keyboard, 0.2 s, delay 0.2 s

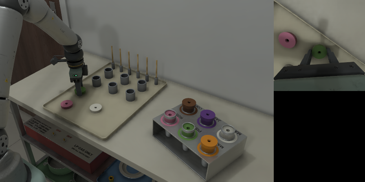R -262 715 1041, 0 100 0, -8 0 100, 48. Base. Camera 735, -1 57 82, 100 2 0

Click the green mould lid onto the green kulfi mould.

> d11 r35 s9 q2 x10
